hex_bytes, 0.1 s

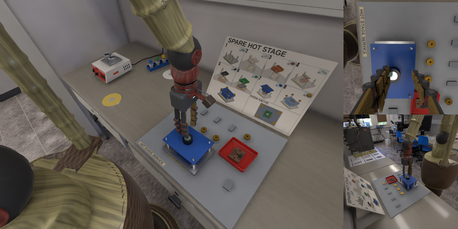R 9 471 377, 0 100 0, 67 0 75, 48. Base. Camera 615, -8 73 68, 99 10 0

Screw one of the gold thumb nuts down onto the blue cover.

8878F980F8037FC7DCA31800800800
